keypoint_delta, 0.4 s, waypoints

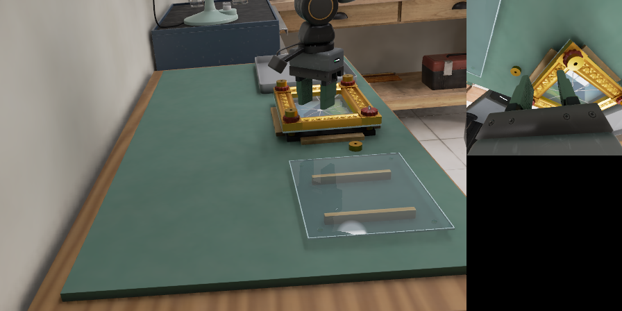R 143 335 968, -1 100 0, -72 0 69, 44. Base. Camera 448, -3 42 91, 100 8 0

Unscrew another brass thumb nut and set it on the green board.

R452510528472500483526500517 B500500500
